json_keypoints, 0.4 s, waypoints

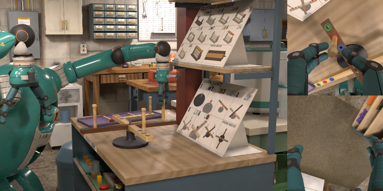R 288 -441 238, 0 0 -100, 49 87 -1, 126, tips 0 -75 146, 12 74 147, -12 74 147. L 618 176 181, 0 4 -100, -5 -100 -4, 25, tips 0 22 145, 12 -21 147, -12 -21 146. Base. Camera 836 -1426 470, -18 97 -16, 98 19 0
{"right": {"points": [288.7, -440.1, 358.5, 252.2, -504.2, 238.9, 324.3, -377.1, 238.0], "thumb": [0.0, -74.9, 145.6], "index": [11.5, 73.7, 146.7], "middle": [-11.5, 73.7, 146.7]}, "left": {"points": [618.2, 171.4, 301.3, 617.4, 153.8, 180.5, 619.5, 199.0, 182.4], "thumb": [0.0, 21.7, 145.3], "index": [11.5, -20.6, 146.5], "middle": [-11.5, -20.8, 146.2]}, "base": [0.0, 0.0, 0.000]}

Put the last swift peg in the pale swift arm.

{"right": {"points": [288.3, -440.3, 358.5, 251.8, -504.3, 238.9, 323.9, -377.2, 238.0], "index": [11.5, 73.6, 146.8], "middle": [-11.5, 73.6, 146.8]}, "left": {"points": [577.6, 224.6, 341.3, 576.7, 207.1, 220.4, 578.9, 252.5, 222.4], "thumb": [0.0, 21.8, 145.3], "index": [11.5, -20.0, 146.2], "middle": [-11.5, -20.2, 146.1]}, "base": [-0.1, 0.1, 0.000]}
